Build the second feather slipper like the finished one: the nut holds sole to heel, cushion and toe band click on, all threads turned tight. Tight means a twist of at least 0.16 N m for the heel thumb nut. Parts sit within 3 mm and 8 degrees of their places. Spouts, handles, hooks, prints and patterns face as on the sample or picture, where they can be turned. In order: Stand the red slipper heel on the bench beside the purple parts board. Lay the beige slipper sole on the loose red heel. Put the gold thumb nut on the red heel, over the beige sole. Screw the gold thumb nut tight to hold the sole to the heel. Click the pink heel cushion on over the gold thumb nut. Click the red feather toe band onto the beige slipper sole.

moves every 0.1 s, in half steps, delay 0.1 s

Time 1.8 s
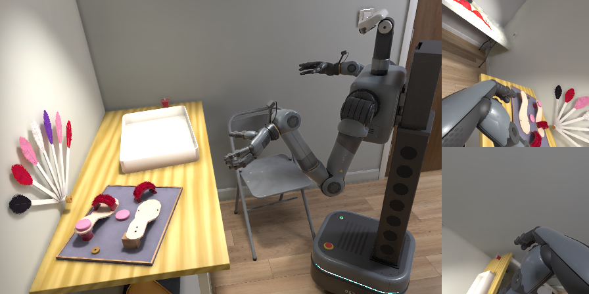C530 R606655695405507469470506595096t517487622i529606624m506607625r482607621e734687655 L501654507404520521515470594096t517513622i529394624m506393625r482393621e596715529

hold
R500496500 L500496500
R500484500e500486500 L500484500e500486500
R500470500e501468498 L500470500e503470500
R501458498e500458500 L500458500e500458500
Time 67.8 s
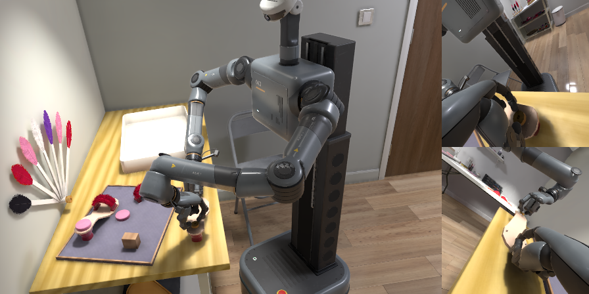C530 R465713515497593465491464407000t535577594i530610620m506540565r487538559e473640634 L467694462500600500434500425011t517474608i525438610m506455563r487458557e534637429

L494504495498402499500t500507500i501490499m500502507r500500506
L492502494500398500500t500503499m500501507r500501506
R498512503 L495502494499398502500i500498500m500500506r500501505
L496502495499398502500
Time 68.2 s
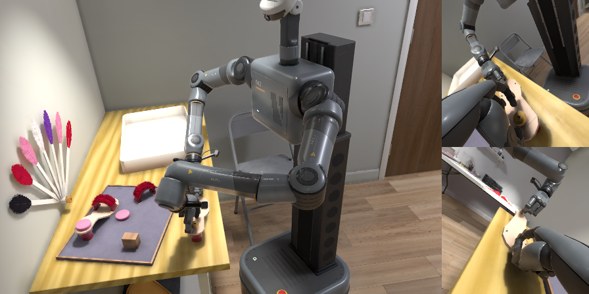C530 R465713515497593465491464407000t535577594i530610620m506540565r487538559e473640634 L466694462500600500497500400024t517482608i526427609m506457570r487459563e548639423

Ri499495502 L496502495499396502500r500500502
L496502492499398502500m500500501
L498502493500400503500m500500501e567508498
L498502496500402503500
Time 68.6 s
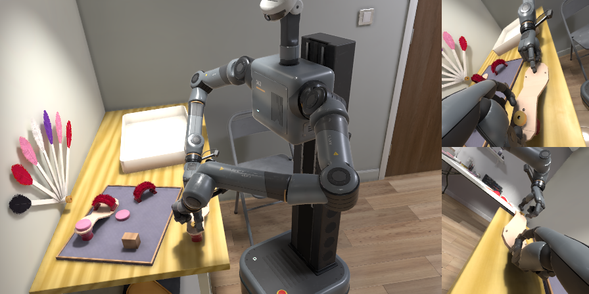C530 R465713515496593464491464407000t535577594i530610620m506540565r487538559e473640634 L466694460501600499567499426023t517481607i526426609m506456574r487460566e566637419

R498512506i500495502 L500502497498402503500e540550520
L501502498498400503500
L502502497498396503500
L502500497498396503500t501498501i500503500
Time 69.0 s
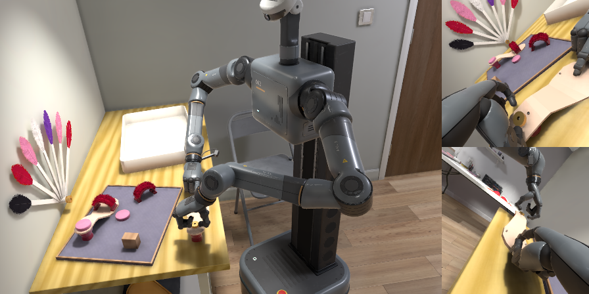C530 R465713515496593464491464407000t535577594i530610621m506540565r487538559e473640634 L466695459501600500600499491023t517481607i526426609m506456575r487460566e575647423

Ri500495502 L504500498496398502500t501499500i500502499
L504502498497398500500t501496500i500504499m500500499r500500499
L503502500497396500500t500497500i500502500m500499500r500500501e429560557
L503502502497400500500t500498500i500502500m500500499r500501500
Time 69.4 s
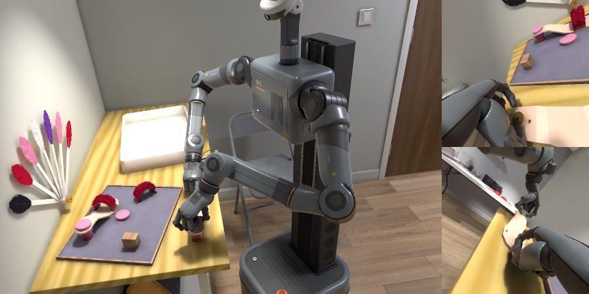C530 R465713515496593464491464407000t535577594i530610621m506540565r487538559e473641634 L467695458500600501577499563020t518479608i526429609m506456575r487460566e568662433

L502500504497436500500t500498499i500503499m500500498r500500498
L499500502497476500500t501497499i500504499m500500497r500500497
L498500499t500497499m500500497r500500497
Lt500500501i500498501m500500502r500500502
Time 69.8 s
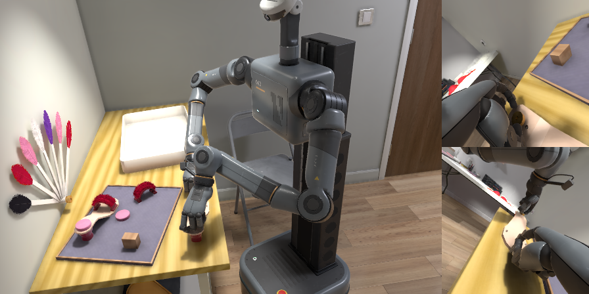C530 R465713515496593464491464407000t535577594i530610621m506540565r487538559e473640634 L468695459499600500539500592016t517477607i526433608m506456573r487460565e558669442

hold
hold
Lt500501500
L497502498
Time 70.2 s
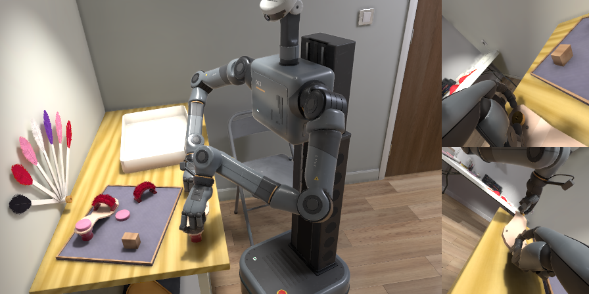C530 R465713515496593464491464407000t535577594i530610621m506540565r487538559e473640634 L468694459499600500539500592016t517476608i526431609m506456574r487460566e557669442

hold
L497502500
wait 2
L499504502i500505500
hold
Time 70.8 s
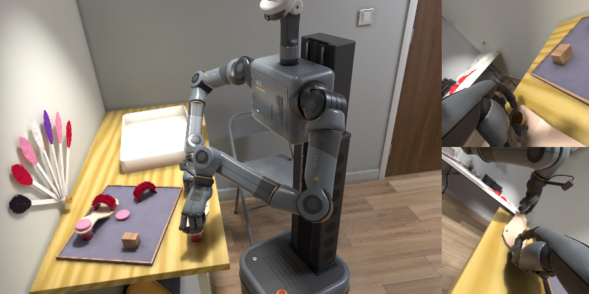C530 R465713515496593464491464407000t535577594i530610621m506540565r487538559e473640634 L468695458499600500539500592017t517477607i526431609m506456575r487460566e557669442

L499504502501502498500i500505500
Li500505500
Li500505500
L497500500500508500500i500505500
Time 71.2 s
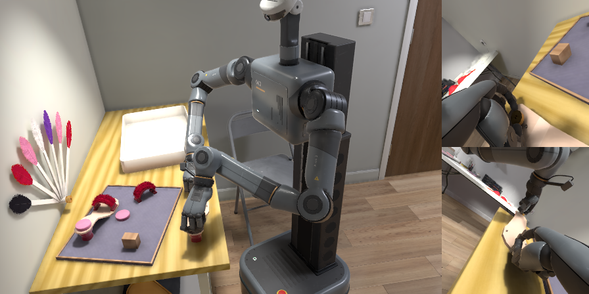C530 R465713515496593464491464407000t535577594i530610621m506540565r487538559e473640634 L468695459500600500540500592014t517477607i525437609m506456575r487460566e557669442

L496500499500548500500t500499500i500501500
L493502500501590498500t500496499i500502498m500500499r500500499e565450437
L493502500501610498500t500494499i500503498m500500497r500500497
L492500501501614498500i500504497
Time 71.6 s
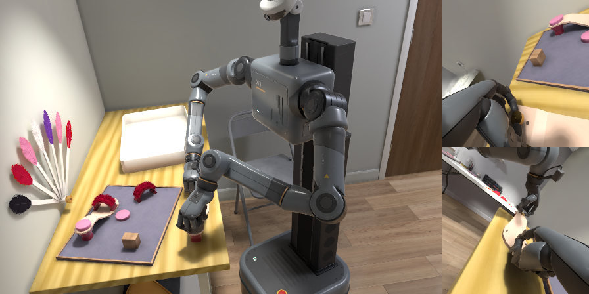C530 R465713515496593464491464407000t535577594i530610621m506540565r487538559e473640634 L467695459501600500576500565011t518475607i525439609m506456574r487460566e564664435

Ri499494502 L492500501503614500500t500495498i499505497m500500497r500500497e548420446
L492500504503612500500t500495498i499507497m500500497r500500497
L493500502503606500500t501495497i500508496m500500497r500500497
L495498504504602501500m500500497r500500497
